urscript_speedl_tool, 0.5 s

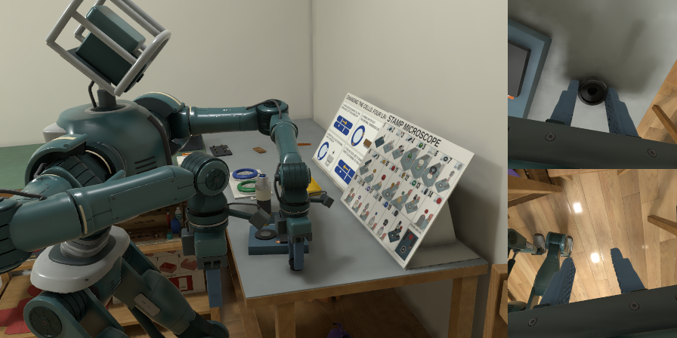R -92 467 716, -1 100 -1, 12 -1 -99, 47. L 67 593 1020, -1 100 0, 19 0 -98, 35. Base. Camera 616, -2 33 94, 100 5 0

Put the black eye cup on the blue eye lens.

speedl(in_tool([0.000, 0.000, 0.000, 0.00, 0.00, 0.00]), a=5) # right
rq_move(145) # right
speedl(in_tool([-0.003, -0.003, -0.192, 0.00, 0.00, 0.00]), a=5) # left
rq_move(196) # left
set_base([0.000, 0.000, 0.000])
